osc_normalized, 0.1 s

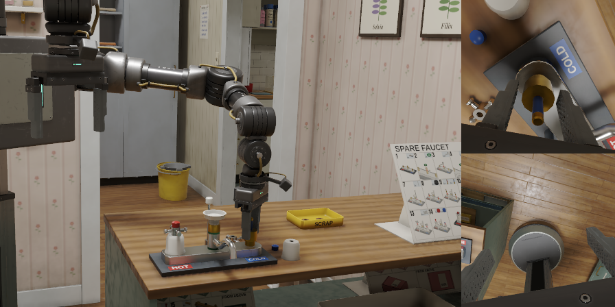R 599 -157 397, 0 0 -100, 0 -100 0, 110. L 547 414 72, 0 0 -100, 27 -96 0, 46. Base. Camera 1433 -717 550, -64 75 -19, 76 65 4

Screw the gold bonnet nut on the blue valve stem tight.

[0.000, 0.000, 0.000, 0.000, 0.000, 0.000, -1.00, 0.000, 0.000, 0.000, -0.001, 0.002, 0.016, 0.58, 0.000, 0.000, 0.000]
